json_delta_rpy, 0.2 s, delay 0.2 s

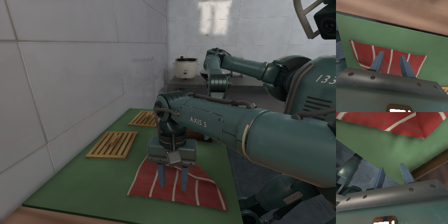R 362 -70 66, 0 0 -100, 75 -67 0, 44. L 503 163 65, 0 0 -100, 99 -16 0, 44. Base. Camera 489 530 398, 6 -93 -35, -100 -6 -2

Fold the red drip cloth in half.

{"right": {"position": {"x": 24.2, "y": -1.2, "z": -4.9}, "rotation": {"roll": 0.0, "pitch": 0.0, "yaw": 7.8}}, "left": {"position": {"x": -0.1, "y": -4.9, "z": -6.1}}}
